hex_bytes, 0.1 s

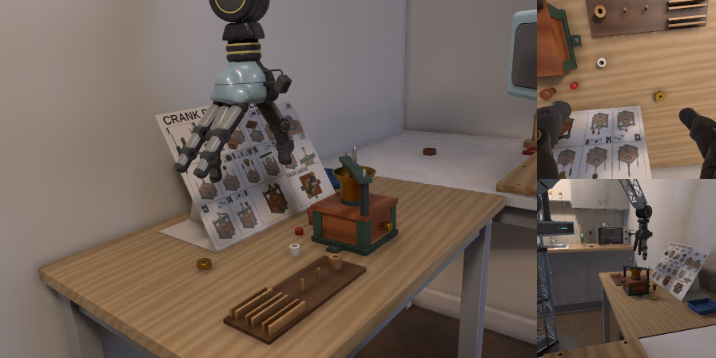R -43 202 820, 0 100 -3, -76 -2 -65, 135, tips 0 -81 177, 30 124 157, 0 77 178, -30 124 157. Base. Camera 1212, -2 28 96, 100 6 0

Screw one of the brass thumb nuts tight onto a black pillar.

78A8E787A7EB80774135B80080F7FF8008008008007DF80B800800800800800800
